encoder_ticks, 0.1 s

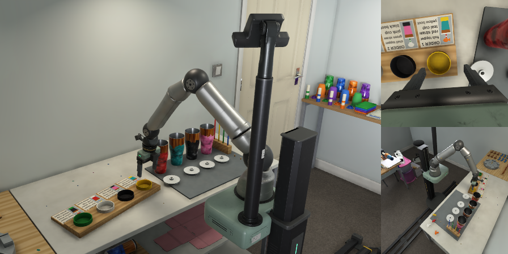R joints -22 41 -6 104 5 27 4, 563 167 107, 14 3 -99, 17 -98 0, 90. Torso joints 587. Base. Camera -766 1060 986, 70 -61 -38, -65 -76 2
1793,2515,1985,3228,2109,2359,2092,90,587,0,0,2048

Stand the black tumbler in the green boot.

1861,2457,2007,3261,2100,2376,2017,93,587,0,0,2048
